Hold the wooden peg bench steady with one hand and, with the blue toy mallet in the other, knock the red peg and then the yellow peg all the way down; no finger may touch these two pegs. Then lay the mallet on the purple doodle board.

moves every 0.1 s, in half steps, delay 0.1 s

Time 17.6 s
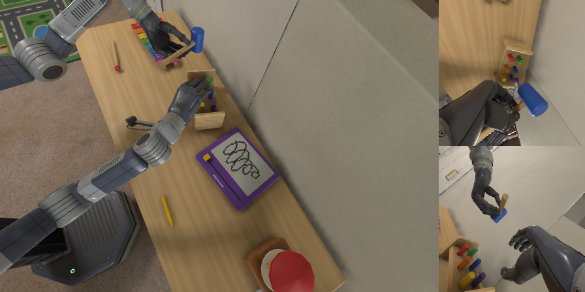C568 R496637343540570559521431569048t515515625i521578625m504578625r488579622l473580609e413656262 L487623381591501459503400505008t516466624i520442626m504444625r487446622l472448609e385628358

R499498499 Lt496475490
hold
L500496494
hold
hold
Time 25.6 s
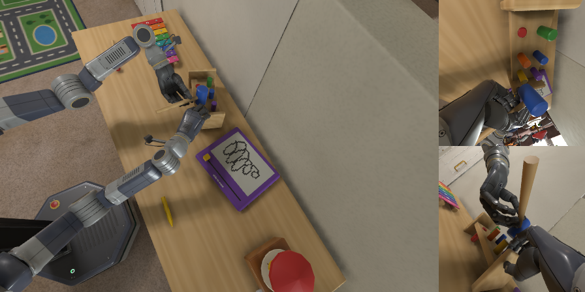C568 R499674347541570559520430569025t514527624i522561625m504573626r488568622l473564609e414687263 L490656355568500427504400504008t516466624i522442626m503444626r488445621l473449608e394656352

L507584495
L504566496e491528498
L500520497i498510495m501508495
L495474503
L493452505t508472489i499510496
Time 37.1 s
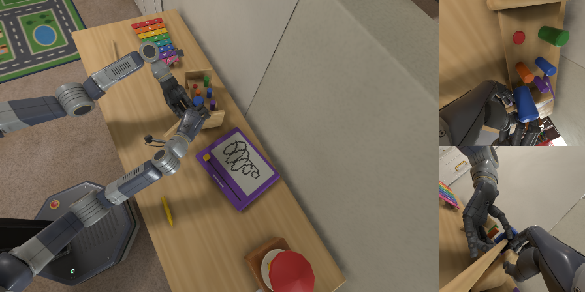C568 R499674347541570559519430569025t514527623i521561625m504572625r487566621l473564609e414687263 L492670354568500427500400500025t515467624i521427625m504426625r487429621l472400605e393663350

hold
hold
L500498497505494497500t500500501
L498498496510486492500
L497500495507478493500e473554497
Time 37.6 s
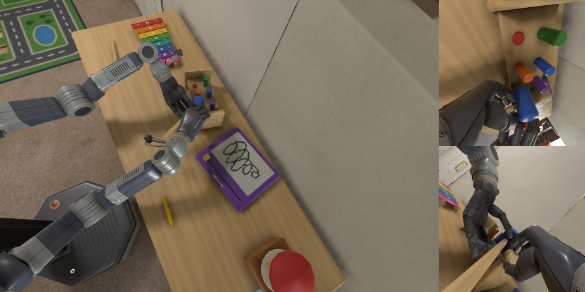C568 R499674347541570559519430569025t514527623i521561625m504572625r487566621l473564609e414687263 L493670354571500429498400498025t514467624i521427625m504426625r487429621l472400605e392665350

L497500495503474497500
L497498495501482499500
hold
hold
hold
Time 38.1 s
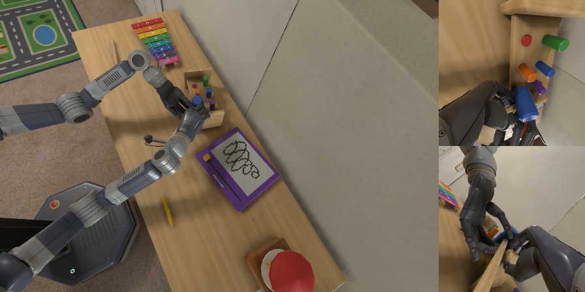C568 R499674347541570559519430569025t514527623i521561625m504572626r487566621l473564609e415687263 L492670354580500440496400495025t514467625i521427625m504426625r487429621l472400605e387675348

hold
hold
L499496499503502494500
L497492500505502488500
L497492500508502488500
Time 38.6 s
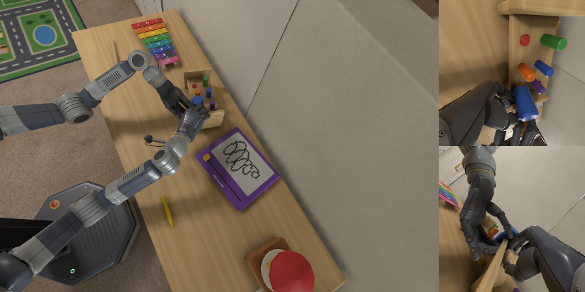C568 R499674347541570559519430569025t514527623i521561625m504572626r487566621l473564609e415687263 L492669354580498440493400494025t514467625i521427625m504426625r487429621l472400605e387676348

L499492499509504490500
L499492499508502491500
L497494500505500494500i499500500
L497496500501498499500i499501500
L499498501497496500500
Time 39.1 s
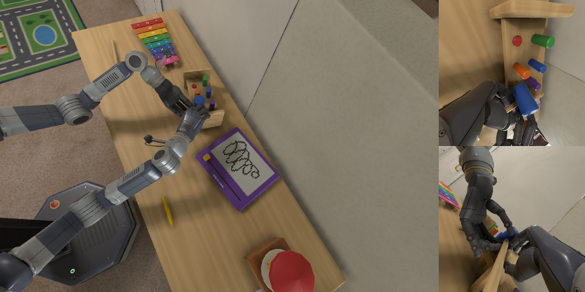C568 R499674347541570559519430569025t514527623i521561625m504572626r487566621l473564609e415687263 L492668354579496439485402488026t514467625i521427625m504426625r487429621l472400605e385678348

L497498500496494499500i500502500
L497498500i501503500
L497498500499498499500
Li501502500
Li501500500
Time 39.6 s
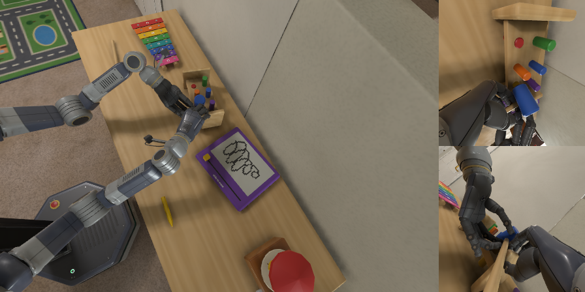C568 R499674347541570559519430569025t514527623i521561625m504572626r487566621l473564609e415687263 L491668355581494441485402490024t514467625i521429626m504426625r487429621l472400605e385679348

Rt506508499i499495499m500495499r500499500 Li500498499
Li500497499
Li499496499
Li499499500
Li499501501
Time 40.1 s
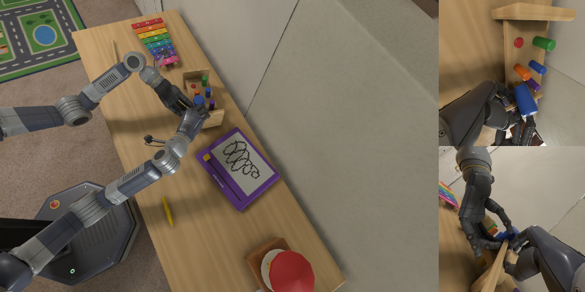C568 R499674347541570559519430569025t514527624i521561626m504573626r487566622l473564609e415687263 L491668355581494441485402490026t514467625i521425625m504426625r487429621l472400605e385679348

Li500502501
hold
hold
hold
hold
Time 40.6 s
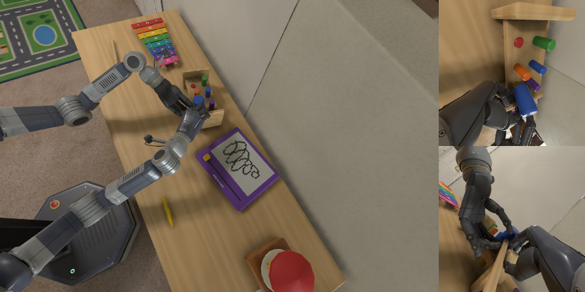C568 R499674347541570559519430569025t514527624i521561626m504573626r487566622l473564609e415687263 L491668355581494441485402490025t514467625i521427626m504426625r487429621l472400605e385679348

hold
hold
hold
hold
L498502493505498497500
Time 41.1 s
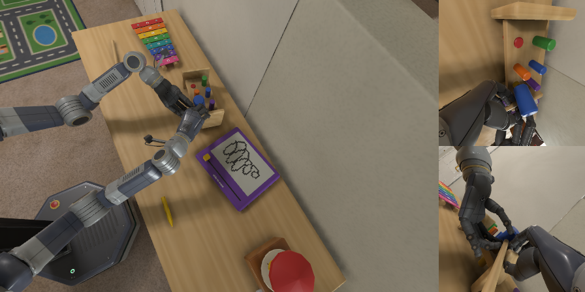C568 R499674347541570559519430569025t514527624i521561626m504573626r487566622l473564609e415687263 L491668355581494441485402490025t514467625i521427626m504426625r487429621l472400605e385679348

L495504488511498494500
L495506485514496494500
L495508482514494494500
L497510479514490494500i500501500
L500510479511486494500
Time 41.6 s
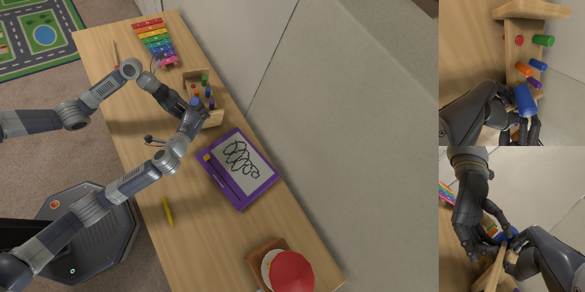C568 R499674347541570559519430569025t514527624i521561626m504573626r487566622l473564609e415687263 L490670352583496445480404478025t514467625i521427626m504426625r487429621l472400605e381686344

L503506479507486495500
L503502481499486499500i500501499
L502500489489490506500
L503500494482496511500
L503500500488500508500
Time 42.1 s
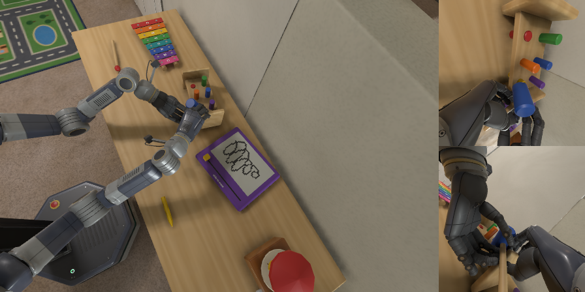C568 R499674347541570559519430569025t514527624i521561626m504573626r487566622l473564609e415687263 L491671349589495454485403480025t514467625i521428625m504426625r487429621l472400605e380689342

Lt500500499i500500501
Lt500502499
Lt500503499
L500498497500498500500t500501500
L498498496500494503500t500499501i500499500
